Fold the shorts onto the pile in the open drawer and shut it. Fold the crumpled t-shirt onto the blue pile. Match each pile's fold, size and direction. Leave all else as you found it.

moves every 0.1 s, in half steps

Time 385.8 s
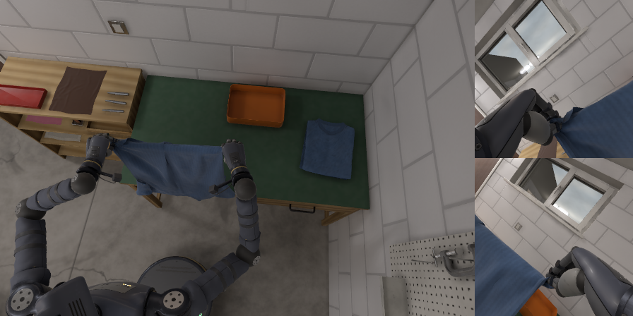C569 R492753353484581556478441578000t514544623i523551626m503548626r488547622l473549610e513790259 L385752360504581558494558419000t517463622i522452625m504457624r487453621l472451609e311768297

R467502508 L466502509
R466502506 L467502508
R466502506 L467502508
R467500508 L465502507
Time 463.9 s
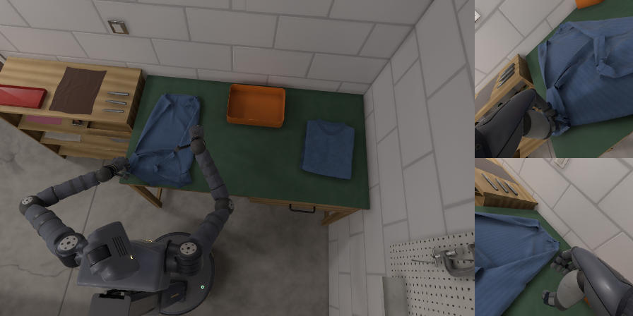C569 R446856413496598517478482596045t515517624i521577625m504577625r487577622l472580609e488841315 L351882378500600500479500402000t514461625i522448626m507448626r487453621l473451609e279813310

R544500534504514500500
R532498525504510500500
R519498516504506500500
hold
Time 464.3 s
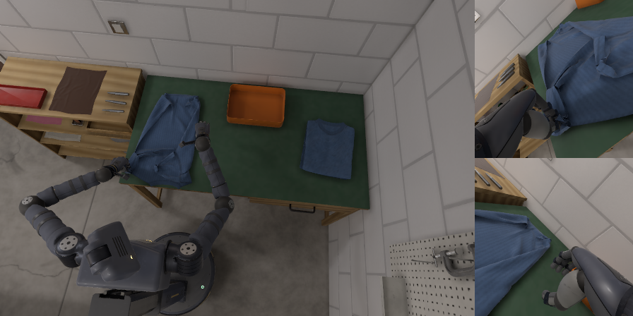C569 R454856419497598521486479597045t515517624i521577625m504577625r487577622l472580609e488840316 L351882378500600500479500402000t514461625i522448626m507448626r487453621l473451609e279813310

R501500502
hold
hold
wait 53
L503490498
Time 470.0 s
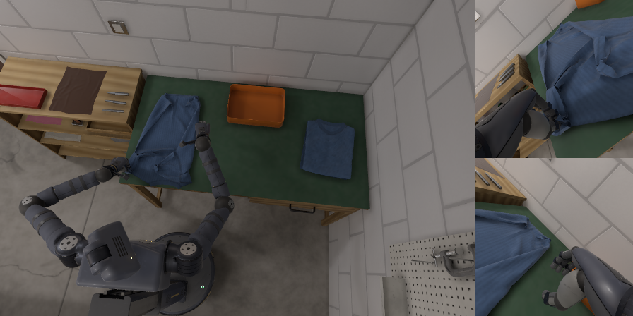C569 R454856419497598521486479597045t515517624i521577625m504577625r487577622l472580609e488840316 L351882377500600500479500402000t514461625i522448626m507448626r487453621l473451609e279813310

L506480499500502500500
L512470500500506500500
L517462501498506501500
L525454503498508501500
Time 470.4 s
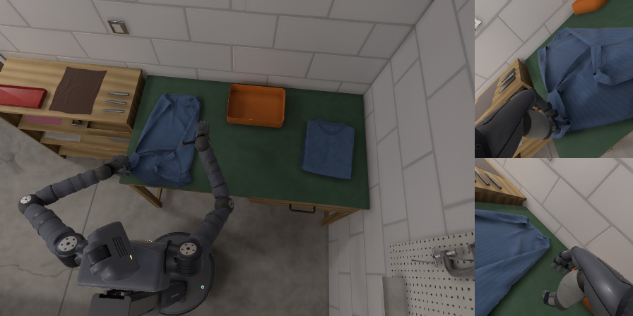C569 R454856419497598521486479597045t515517624i521577625m504577625r487577622l472580609e488840316 L354874378500600500475500403000t514461625i521448626m507448626r487453621l473451609e280811312

L533454501500510500500
L542458500500514500500
L549464501500516500500
L554468500500516500500
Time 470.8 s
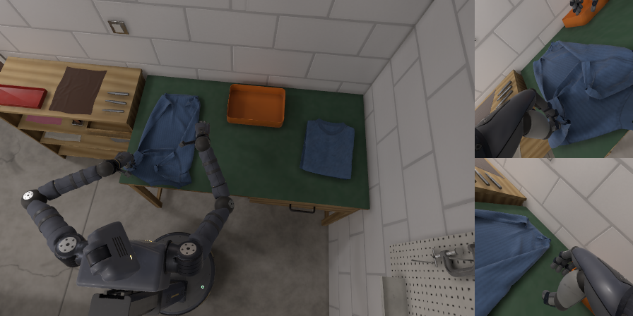C569 R454856419497598521486479597045t515517624i521577625m504577625r487577622l472580609e488840316 L362867378500600500466500406000t514461625i521448626m507448626r487453621l473451609e283809316

L556474499500518500500
L557480501500518500500
L558488500499518498500
L558496500499518498500e536498532
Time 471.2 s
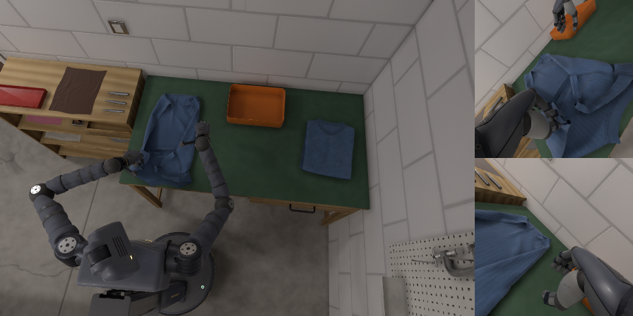C569 R454856419497598521486479597045t515517624i521577625m504577625r487577622l472580609e488840316 L375862378500600499454499411000t514461625i521448626m507448626r487453621l473451609e289809323

L558504503500518500500e537502531
L558512503500518500500e538508528
L558516503502518499500e539510526
L558518503502516499500e540512525
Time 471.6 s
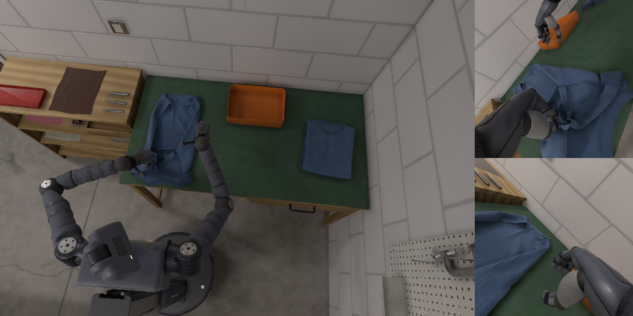C569 R454856419497598521486479597045t515517624i521577625m504577625r487577622l472580609e488840316 L389865379500600500441500419000t514461625i521448626m507448626r487453621l473451609e298810330

L556522504500516500500e542512524
L556524504500518500500
L555524502500518500500
L552528501500518500500
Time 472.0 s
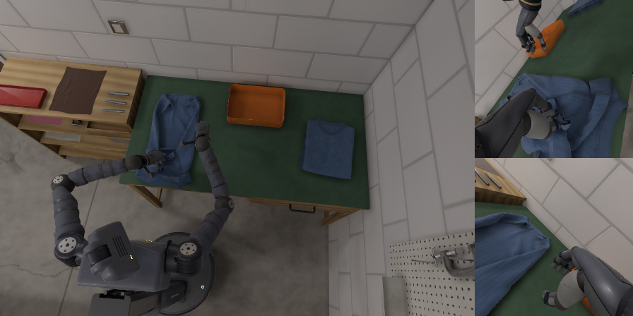C569 R454856419497598521486479597045t515517624i521577625m504577625r487577622l472580609e488840316 L402870380499600499431499428000t514461625i521448626m507448626r487453621l473451609e308813335

L549530503502518499500
L544528504501516497500
L538526501499514498500
L528522500500510500500
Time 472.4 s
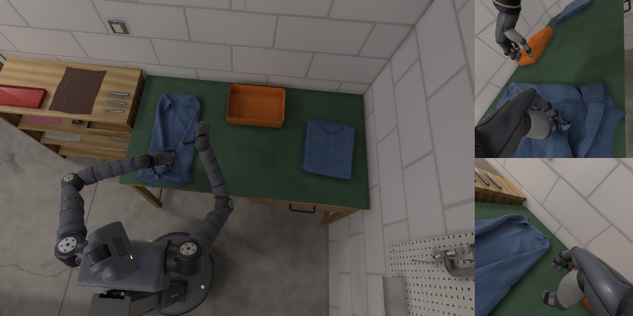C569 R454856419497598521486479597045t515517624i521577625m504577625r487577622l472580609e488840316 L410876380500600499423499436000t514460625i521448626m507448626r487453621l473451609e316817338

L517514501502508499500
L507506500
hold
L500500500
hold
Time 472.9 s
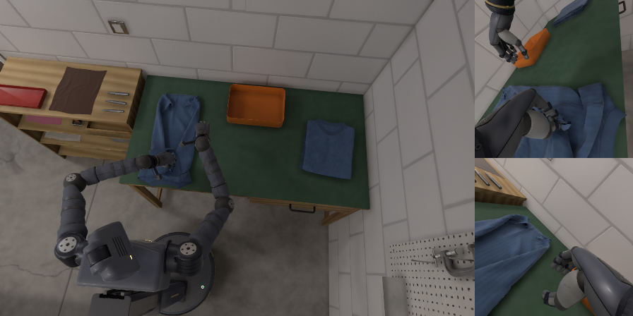C569 R454856419497598521486479597045t515517624i521577625m504577625r487577622l472580609e488840316 L412878380500600500421500439000t514460625i521448626m507448626r487453621l473451609e318818338

hold
hold
L503500501
L505502501
L508502505500502500500
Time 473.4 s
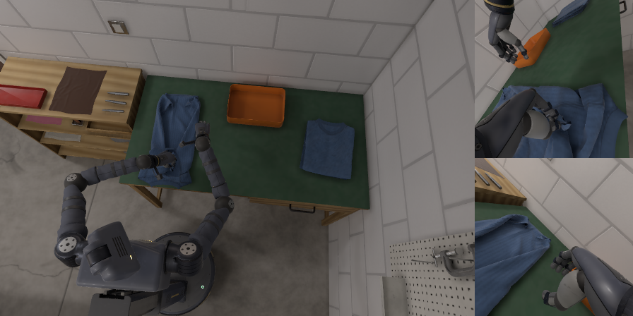C569 R454856419497598521486479597045t515517624i521577625m504577625r487577622l472580609e488840316 L413878381500600500421500439000t514460625i521448626m507448626r487453621l473451609e319818338

L510504505
L511506507500502500500
L512506509501504502500
L514506508
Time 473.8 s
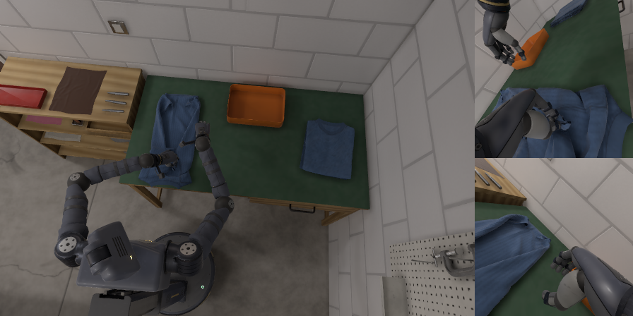C569 R454856419497598521486479597045t515517624i521577625m504577625r487577622l472580609e488840316 L416880383500600500420500441000t514460625i521448626m507448626r487453621l473451609e322819339

L511504507500502500500
L508504505
L507502503
hold
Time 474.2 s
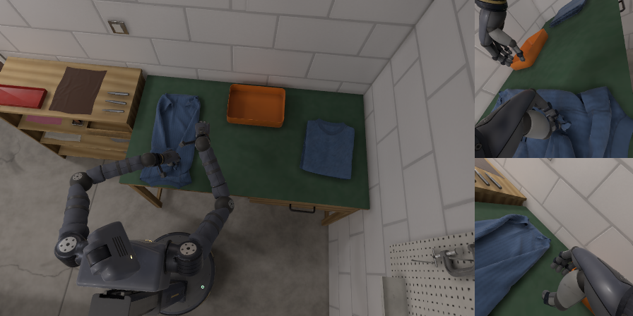C569 R454856419497598521486479597045t515517624i521577625m504577625r487577622l472580609e488840316 L417880384500600500419500441000t514460625i521448626m507448626r487453621l473451609e324819339

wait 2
Lt508455472
Lt506466482i498517492m498508495r500494501l498494501
L500498500t503495496i500494500m498491499r499486501l497482502
Lt501520500i500480500m498479500r499475502l499474500
Lt502526500i499476499m499481499r500477500l501476499
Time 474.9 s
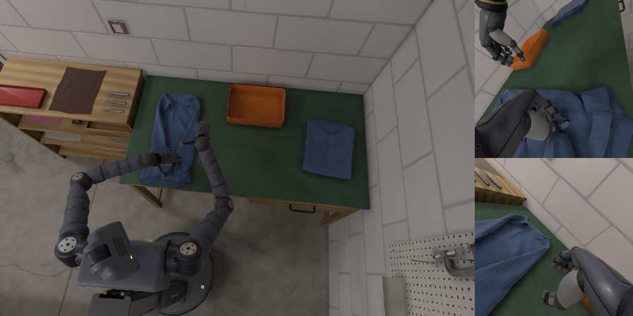C569 R454856419497598521486479597045t515517624i521577625m504577625r487577622l472580609e488840316 L417880384500600500419500441000t514459623i522445626m505443625r487444622l470441611e325819339

Lt501528501i499478498m499482500r501485499l502485498
Lt500512500i500490499m499492500r501492498
Lt500502500i500498500r501496499
hold
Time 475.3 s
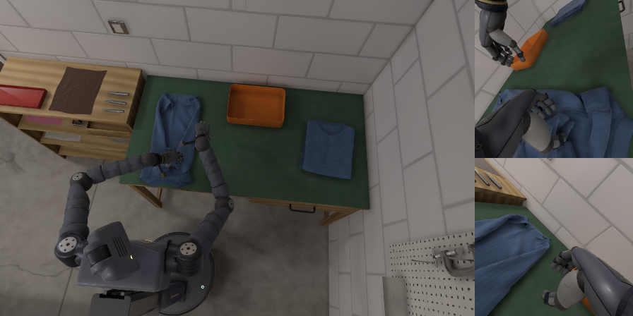C569 R454856419497598521486479597045t515517624i521577625m504577625r487577622l472580609e488840316 L418880384500600500419500441048t515485624i521422625m504423625r487423621l472421609e325819339

hold
hold
L500498500
L501496502
L503494501
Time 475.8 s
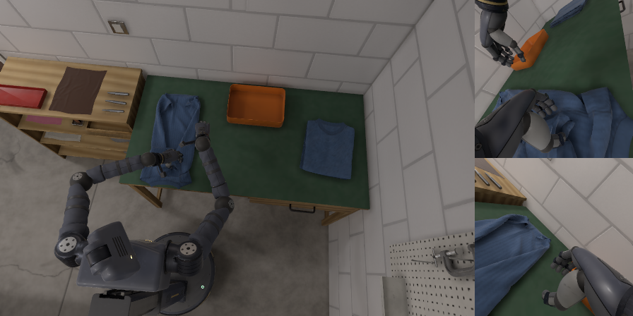C569 R454856419497598521486479597045t515517624i521577625m504577625r487577622l472580609e488840316 L418880384500600500419500441046t515484624i521423625m504423625r488423621l472421609e325819340

L503492501e503488505
L503492501
L502492503
L501490502
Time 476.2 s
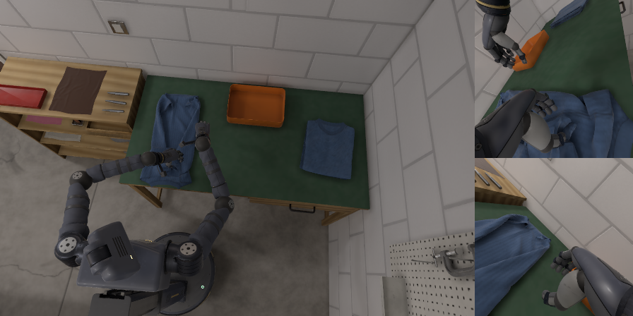C569 R454856419497598521486479597045t515517624i521577625m504577625r487577622l472580609e488840316 L418878384500600500419500441046t515484624i521423625m504423625r488423621l472421609e325817340

L501486502
L497480502
L490474506502498499500
L479462508502494496500
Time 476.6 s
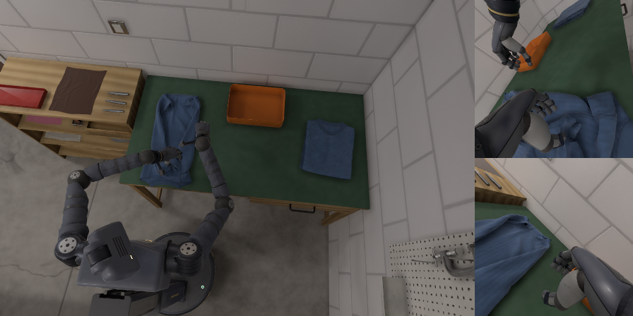C569 R454856419497598521486479597045t515517624i521577625m504577625r487577622l472580609e488840316 L417873385501600501420501440046t515484624i521423625m504423625r488423621l472421609e324815340

L471452510502492496500
L458446516502490496500
L447446520504486495500
L438452525504486495500
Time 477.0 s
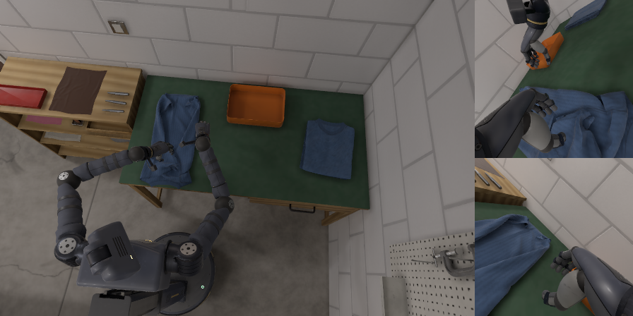C569 R454856419497598521486479597045t515517624i521577625m504577625r487577622l472580609e488840316 L407861389504600504426505433046t515484624i521423625m504423625r488423621l472421609e315811339

L433458529502486496500
L429464529503486498500e452476482
L429470529503488498500e453478479
L434480526502490496500e460488480
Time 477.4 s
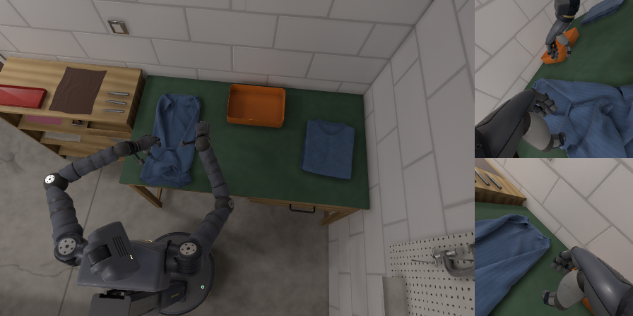C569 R454856419497598521486479597045t515517624i521577625m504577625r487577622l472580609e488840316 L391854396506600507433509426046t515484624i521423625m504423625r488423621l472421609e304806334

L440486524502490496500
L453494519502492499500
L469496514
L485498507500498500500
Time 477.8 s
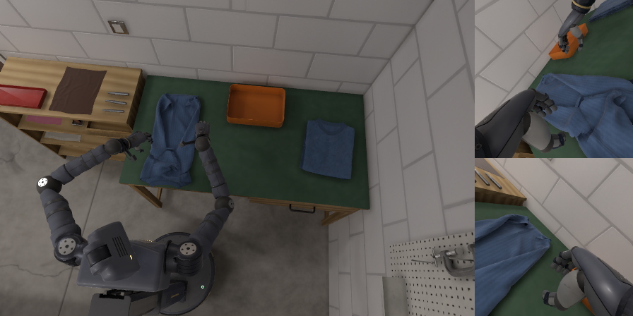C569 R454856419497598521486479597045t515517624i521577625m504577625r487577622l472580609e488840316 L382852400507599508437510423046t515484624i521423625m504423625r488423621l472421609e298805331

hold
hold
B502500500
B510500500
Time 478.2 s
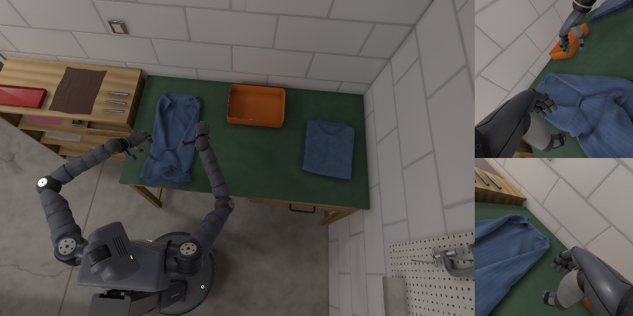C569 R454856420497598521486479597045t515517624i521577625m504577625r487577622l472580609e488840316 L382852400507599508437511423046t515484624i521423625m504423625r488423621l472421609e298805331

B522500500
B535500500
B545500499
B553500499
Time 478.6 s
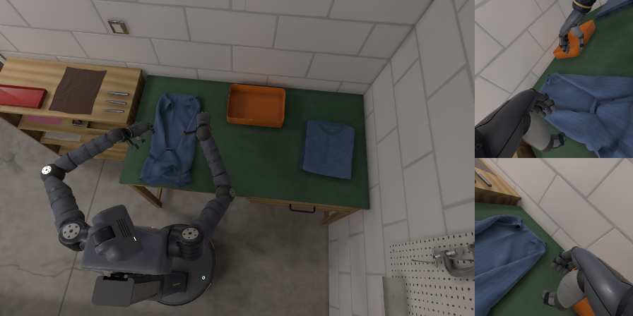C569 R456856436497598521486479597045t515517624i521577625m504577625r487577622l472580609e489840330 L384852417507599508437511423046t515484624i521423625m504423625r488423621l472421609e299805345

B558500499
L500500500 B561500500
B561500500
B559500500
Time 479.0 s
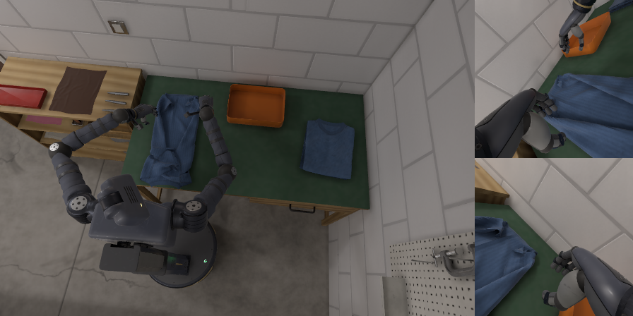C569 R457856460497598521486479597045t515517624i521577625m504577625r487577622l472580609e491840356 L386852440507599508437510423046t515484624i521423625m504423625r488423621l472421609e301805372

B555500499
B548500499
B538500500
B526500500
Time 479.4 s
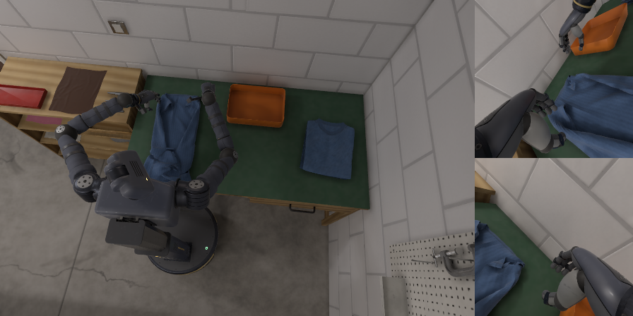C569 R459857483497598521486479597045t515517624i521577625m504577625r487577622l472580609e493840378 L388853464507599507437510423046t515484624i521423625m504423625r488423621l472421609e303805393

B515500500
hold
hold
hold
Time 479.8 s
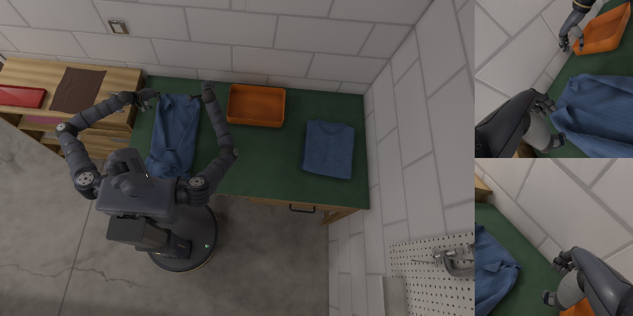C569 R460856485497598521486479597045t515517624i521577625m504577625r487577622l472580609e493840381 L388852465507599508437510423046t515484624i521423625m504423625r488423621l472421609e303805397

hold
hold
hold
hold
